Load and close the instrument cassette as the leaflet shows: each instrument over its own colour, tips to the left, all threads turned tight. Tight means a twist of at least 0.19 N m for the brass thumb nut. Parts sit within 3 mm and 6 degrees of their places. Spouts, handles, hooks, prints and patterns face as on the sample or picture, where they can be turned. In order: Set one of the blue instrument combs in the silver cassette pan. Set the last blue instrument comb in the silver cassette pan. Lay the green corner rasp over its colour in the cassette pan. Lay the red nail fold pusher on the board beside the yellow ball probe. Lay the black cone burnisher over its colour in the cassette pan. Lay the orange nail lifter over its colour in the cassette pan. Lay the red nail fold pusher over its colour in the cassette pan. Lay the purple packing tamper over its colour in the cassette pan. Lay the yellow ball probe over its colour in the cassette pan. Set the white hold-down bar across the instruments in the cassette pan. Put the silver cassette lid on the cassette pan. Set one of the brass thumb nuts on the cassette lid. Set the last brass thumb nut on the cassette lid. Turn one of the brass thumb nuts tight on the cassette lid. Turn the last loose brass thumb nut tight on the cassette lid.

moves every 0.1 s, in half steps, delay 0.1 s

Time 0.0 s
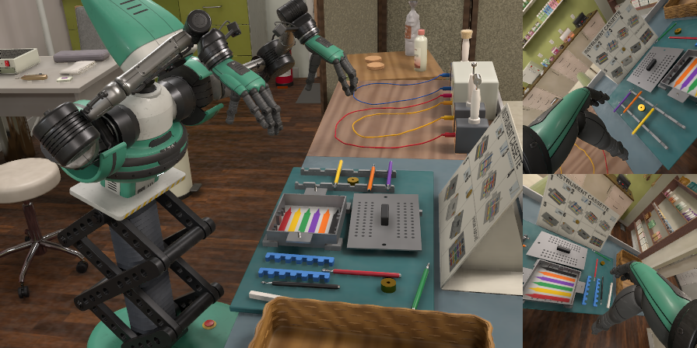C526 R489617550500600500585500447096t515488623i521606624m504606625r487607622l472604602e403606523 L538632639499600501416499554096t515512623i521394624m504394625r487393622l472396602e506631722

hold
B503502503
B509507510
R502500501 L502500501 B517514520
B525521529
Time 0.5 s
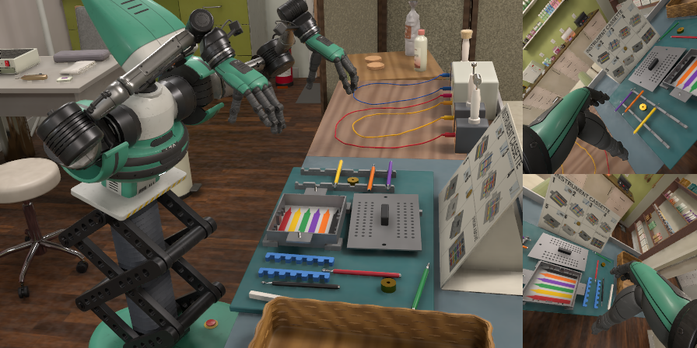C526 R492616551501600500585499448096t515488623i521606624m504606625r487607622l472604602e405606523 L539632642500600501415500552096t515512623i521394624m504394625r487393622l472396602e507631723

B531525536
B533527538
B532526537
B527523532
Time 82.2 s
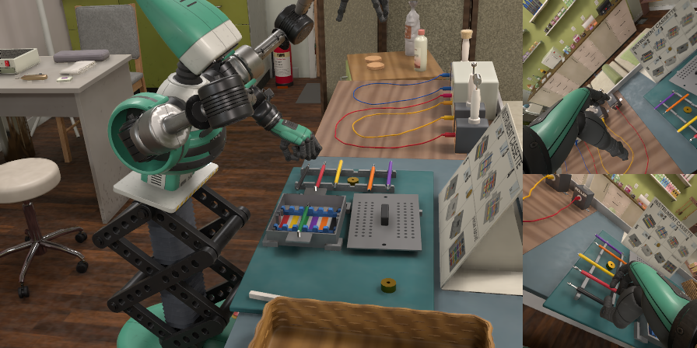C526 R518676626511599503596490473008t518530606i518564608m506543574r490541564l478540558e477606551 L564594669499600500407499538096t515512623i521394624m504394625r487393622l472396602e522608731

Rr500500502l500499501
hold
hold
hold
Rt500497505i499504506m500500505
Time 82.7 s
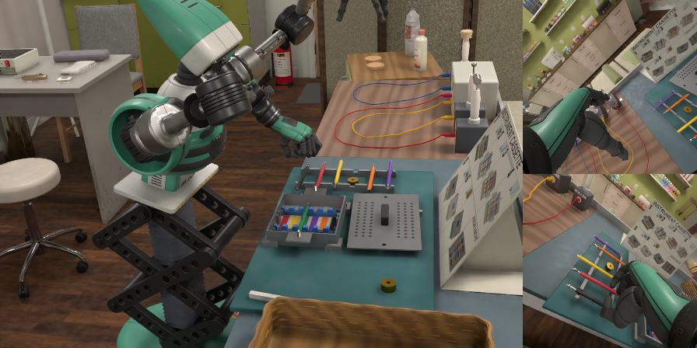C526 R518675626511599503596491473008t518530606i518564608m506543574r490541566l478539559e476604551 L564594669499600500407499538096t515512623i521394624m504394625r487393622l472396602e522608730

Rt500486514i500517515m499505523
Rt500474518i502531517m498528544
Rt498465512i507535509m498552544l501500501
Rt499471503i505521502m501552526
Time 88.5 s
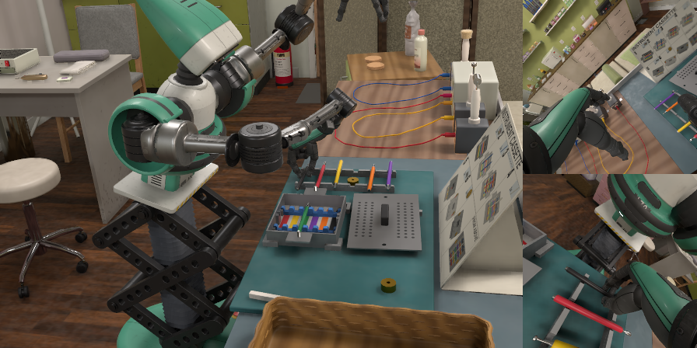C526 R519686631500600501403500526007t515535625i524557626m506557626r490540566l479539559e492638565 L564594669499600500407499538096t515512623i521394624m504394625r487393622l472396602e522608731

Rt500505499i499497499m500498499
Rt501510497i499496498m500498498r500500498l500500498
Rt501511497i499496499m500499499r500500497
Rm500497499l501500497
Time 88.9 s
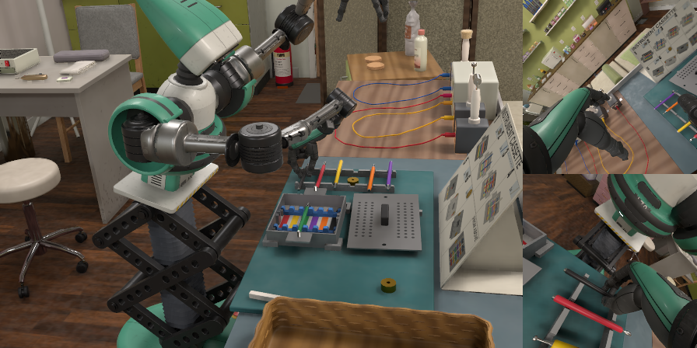C526 R519686631500600501403500526005t515535625i524555626m506556625r490540565l479539558e492638565 L564594669499600500407499538096t515512623i521394624m504394625r487393622l472396602e522608731

Rt501508498i499495499r500500497
R500492500i499494498m500496498r500500497l501501498
R498482499l500500498
R500466494
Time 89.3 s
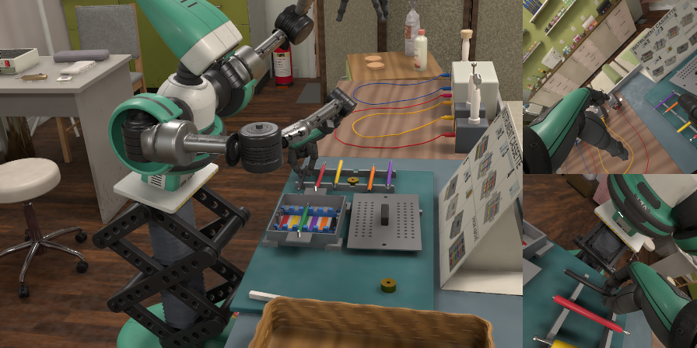C526 R519685631500600501403500526005t515536625i524555626m507556625r490540561l479540555e492638565 L564594669499600500407499538096t515512623i521394624m504394625r487393622l472396602e522608731

R502452484499500497500i499496499r500501498l500501498
R505448463498502495500e488468474
R509454439497500490500e478468456
R512468413498500487500e469474440
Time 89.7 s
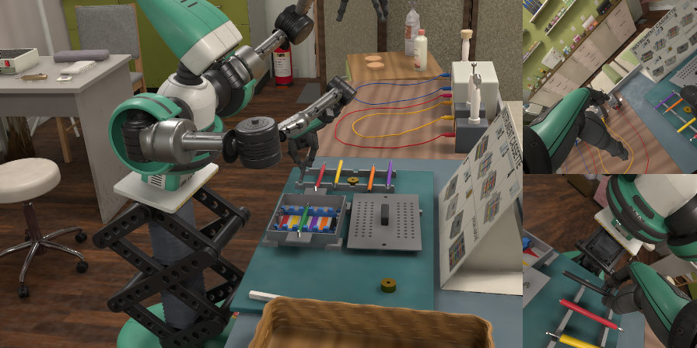C526 R519676627503600500404503527005t515536625i524555626m507556625r490541559l479541553e491634562 L564594669499600500407499538096t515512623i521394624m504394625r487393622l472396602e522608731

R517480393497500484500i499495498r499501499e462484433
R519490382495500483500e453472430
R521496378493500483500e449468435
R518500379493500483500e446476438
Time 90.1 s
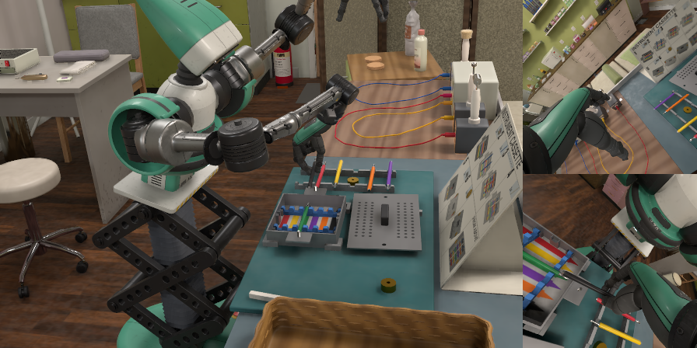C526 R523673605514599498404514526005t515535625i524555626m507556625r490541558l479541553e484629549 L564594669499600500407499538096t515512623i521394624m504394625r487393622l472396602e522608731

R517500381493500483500e448488445
R517504387495500483500
R516508395495500485500
R514518414496500488500
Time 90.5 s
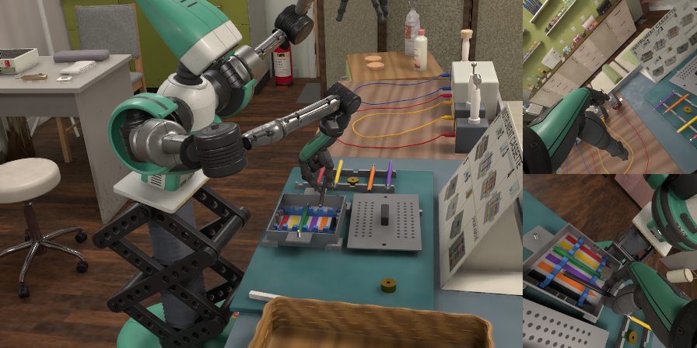C526 R528673582526596496407526526005t515535625i524555626m507556625r490541558l479541553e473626538 L564594669499600500407499538096t515512623i521394624m504394625r487393622l472396602e522608731

R510526438495500490500
R505528462
R503522480
R501514492t502509497m499497499
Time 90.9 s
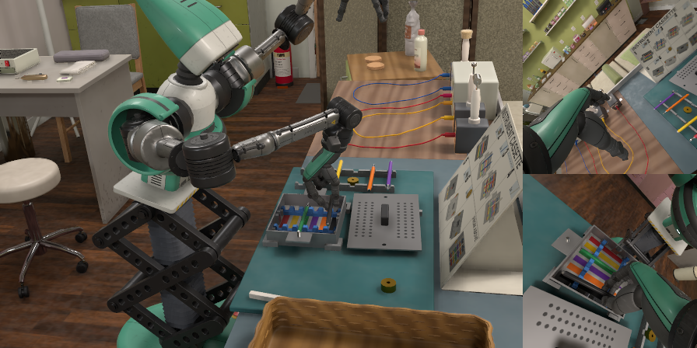C526 R530678570531595493409532525005t515535625i524555626m507556625r490541558l479541553e467629532 L564594669499600500407499538096t515512623i521394624m504394625r487393622l472396602e522608731

hold
R500502500
hold
hold
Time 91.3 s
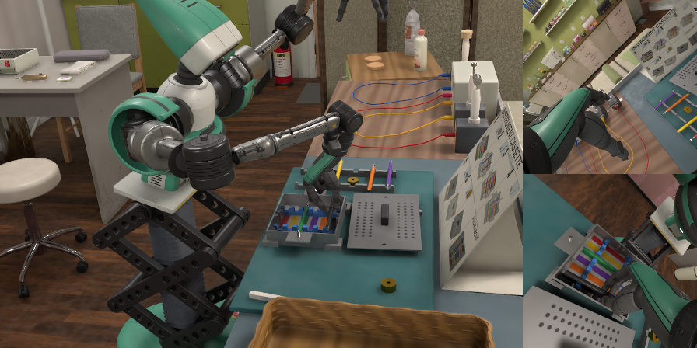C526 R530679569531595493409532525005t515536625i524555626m506556625r490541558l479541553e467630532 L564594669499600500407499538096t515512623i521394624m504394625r487393622l472396602e522608731

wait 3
R499500502498502499500
R501504503498506499500
R502508501498508499500
R502510501e500500500
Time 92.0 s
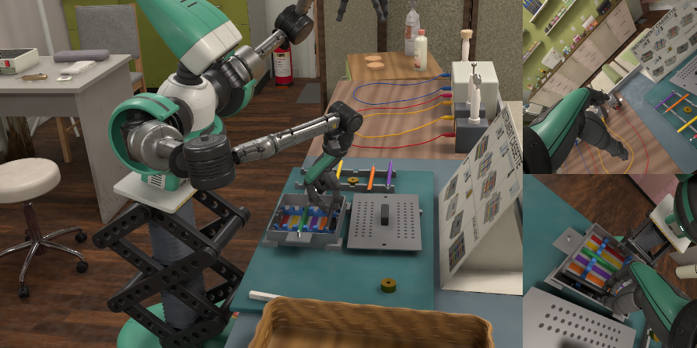C526 R530680569531595492409533527005t515536625i524555626m506556625r490541558l479541553e467630532 L564594669499600500407499538096t515512623i521394624m504394625r487393622l472396602e522608731

R500512500500504500500e500496500
R500512500
R500512500
R500510500
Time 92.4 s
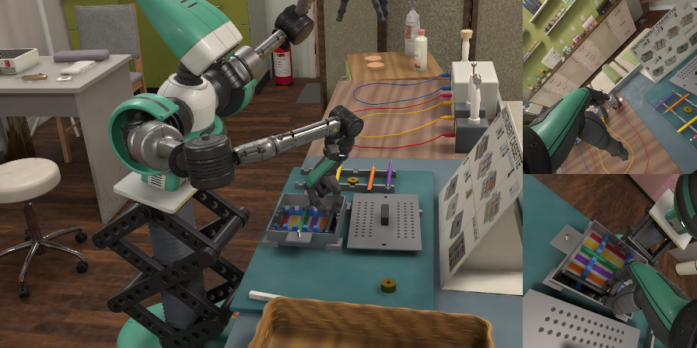C526 R530682569531595491410533529005t515536624i524555626m506556625r490541558l479541553e467630532 L564594669499600500407499538096t515512623i521394624m504394625r487393622l472396602e522608731

R500512500
R500496500
hold
hold
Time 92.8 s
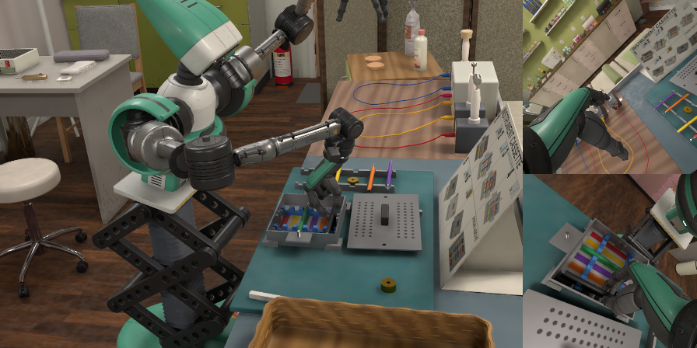C526 R531683569531595491410533529004t515536624i524555626m506557625r490541558l479541553e467630532 L564594669499600500407499538096t515512623i521394624m504394625r487393622l472396602e522608731

hold
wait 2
R498502499498500499500
hold
R497506501497502501500
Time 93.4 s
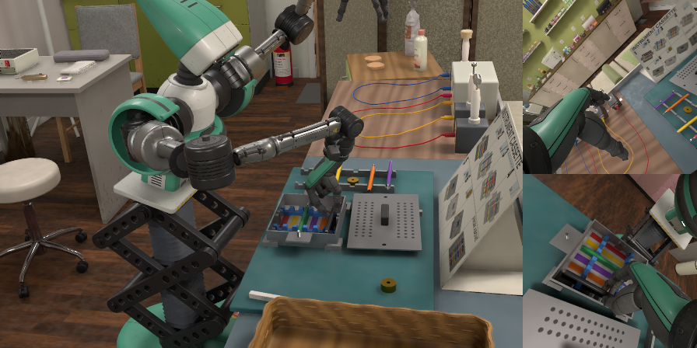C526 R530683569531594490410533529004t515536624i524555626m506557625r490541558l479541553e467630532 L564594669499600500407499538096t515512623i521394624m504394625r487393622l472396602e522608731

R498508499
R498510499
hold
R498504499t504508498i498494498
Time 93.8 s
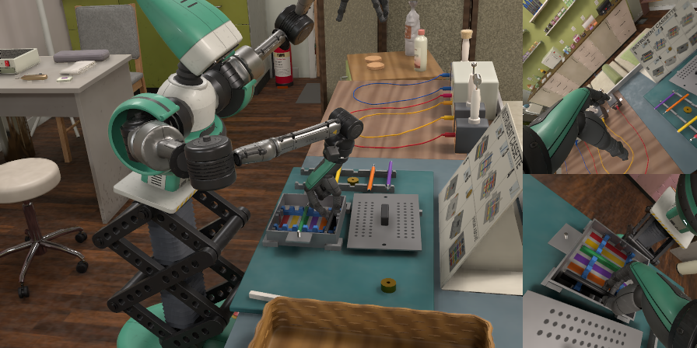C526 R530684569531595489410533530004t514536624i524555626m506556625r490541558l479541553e467631532 L564594669499600500407499538096t515512623i521394624m504394625r487393622l472396602e522608731

hold
hold
R500500500
hold
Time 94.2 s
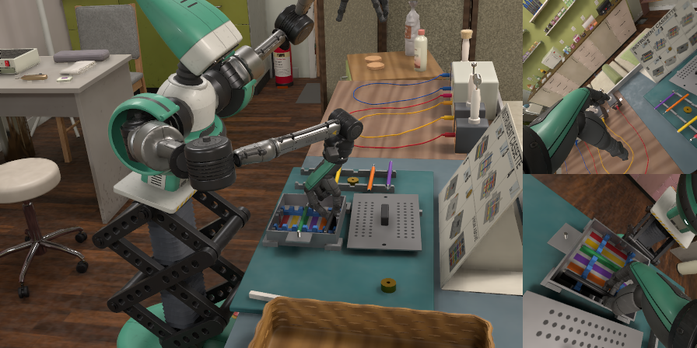C526 R530684570531594489410533529004t515535625i524554626m506556625r490541558l479541553e467631532 L564594669499600500407499538096t515512623i521394624m504394625r487393622l472396602e522608731

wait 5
R500500500
hold
hold
R500500500t503508498i499496498m500498499
hold
hold
Rt501504499i500498499m500499499
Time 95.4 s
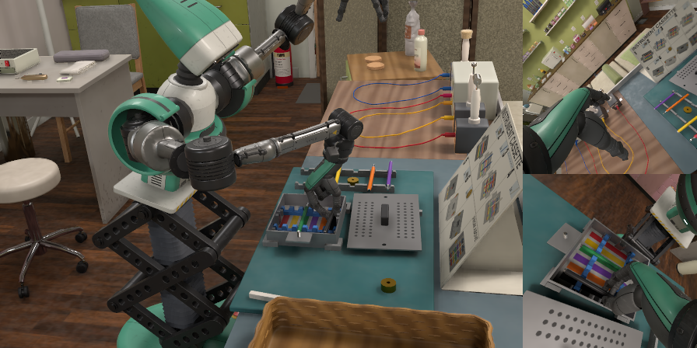C526 R530684570531595489410533530005t515536625i524555626m506556625r490541558l479541553e468631532 L564594669499600500407499538096t515512623i521394624m504394625r487393622l472396602e522608731

Rt500499500i500499500m500499500
R497500501i500501500m500501500
R497500501501500503500t500498500m500502500
Rt500498500i499502500m500503500
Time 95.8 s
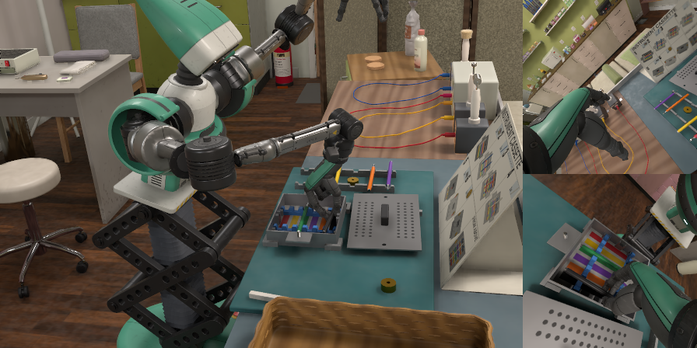C526 R530684570531595489410533530007t515534625i524555626m506557626r490541558l479541553e468631532 L564594669499600500407499538096t515512623i521394624m504394625r487393622l472396602e522608731

Rt500497500i500503500m500503500
Rt500496500i500503500
Rt501496500
R500500500
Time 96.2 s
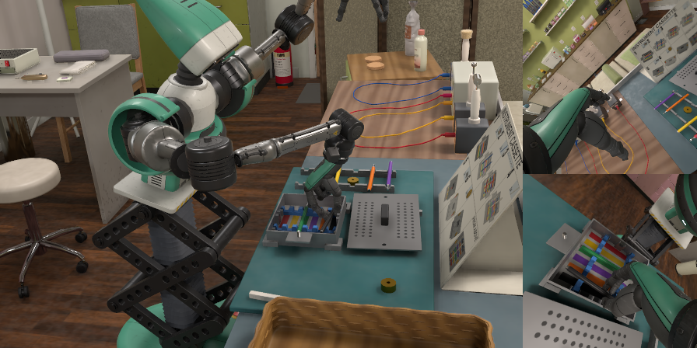C526 R530684570530595489410531530011t515533624i524558626m506560625r490541558l479541553e468631532 L564594669499600500407499538096t515512623i521394624m504394625r487393622l472396602e522608731

Rt501496500
R500500500500498500500t500501500i500499500m500499500r500499508l500498506
R501500498501496498500t501506499i499497499m500497499r500499506l500498505
R501500498501494498500i499496499r500500502l500500501
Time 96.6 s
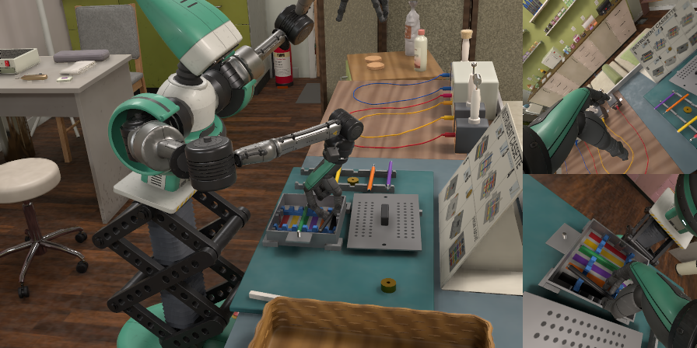C526 R530684570530595490410532529012t515532624i524559626m506560625r490541560l478540554e468631532 L564594669499600500407499538096t515512623i521394624m504394625r487393622l472396602e522608731

R501498498503492499500r500500497l501501497
R500498500502490501500r500500497
R501498498502490501500t500502500r500501498
R500498500500492500500i500498499
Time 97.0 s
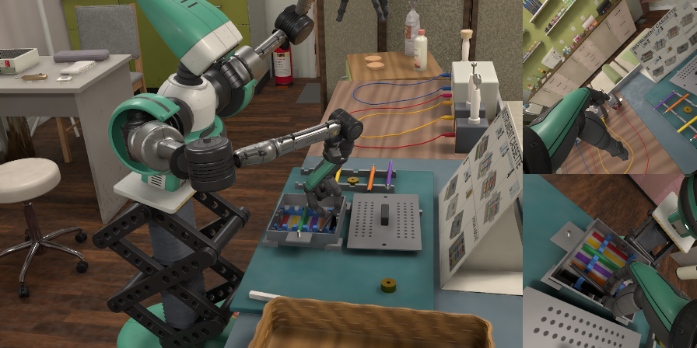C526 R530684570531595492409532525007t515535624i523557625m506558624r490540561l479540555e468631532 L564594669499600500407499538096t515512623i521394624m504394625r487393622l472396602e522608731

R500498500
R500500500500498500500t500503499m500499500
Ri500498500
hold
